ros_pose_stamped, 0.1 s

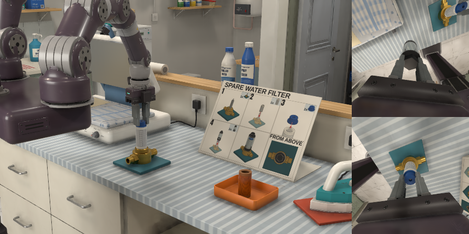R 476 68 166, 1 0 -100, 100 -6 1, 28. L 394 305 335, 0 0 -100, -46 -89 0, 32. Base. Camera -488 -1241 641, 63 73 -27, 76 -65 0
right_pose: {position: {x: 0.4758, y: 0.0681, z: 0.1660}, orientation: {x: 0.729, y: 0.685, z: 0.002, w: 0.003}}
right_gripper: {position: 0.0282}
left_pose: {position: {x: 0.3939, y: 0.3048, z: 0.3345}, orientation: {x: 0.972, y: -0.237, z: 0.002, w: 0.002}}
left_gripper: {position: 0.0320}
base: {forward: 0.0000, left: 0.0000, turn_left: 0.000}

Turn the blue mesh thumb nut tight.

right_pose: {position: {x: 0.4756, y: 0.0690, z: 0.1660}, orientation: {x: 0.735, y: 0.678, z: 0.000, w: -0.002}}
right_gripper: {position: 0.0462}
left_pose: {position: {x: 0.3937, y: 0.3048, z: 0.3349}, orientation: {x: 0.972, y: -0.237, z: 0.002, w: 0.002}}
left_gripper: {position: 0.0000}
base: {forward: -0.0002, left: 0.0000, turn_left: 0.000}
